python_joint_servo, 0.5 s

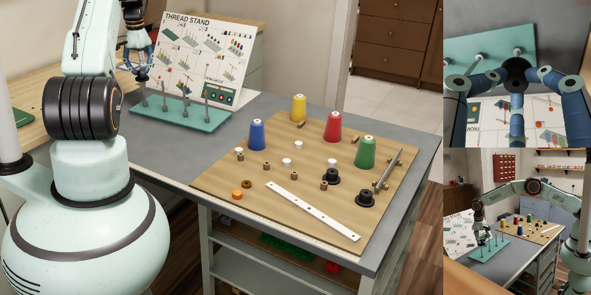R joints -37 54 57 -3 65 -18, 530 394 149, 1 -1 -100, 56 83 0, 24, tips 0 -21 146, 17 9 146, -17 10 146. Torso joints 317. Base. Camera -457 -629 707, 69 49 -53, 57 -82 -2
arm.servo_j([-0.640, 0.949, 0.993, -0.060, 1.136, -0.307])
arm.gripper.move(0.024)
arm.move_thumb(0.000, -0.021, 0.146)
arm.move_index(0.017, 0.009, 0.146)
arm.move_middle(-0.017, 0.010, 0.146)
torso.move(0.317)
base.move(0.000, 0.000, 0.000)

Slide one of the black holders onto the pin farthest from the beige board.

arm.servo_j([-0.646, 0.966, 0.980, -0.077, 1.136, -0.294])
arm.gripper.move(0.009)
arm.move_thumb(0.000, -0.009, 0.141)
arm.move_index(0.004, 0.000, 0.139)
arm.move_middle(-0.003, 0.001, 0.138)
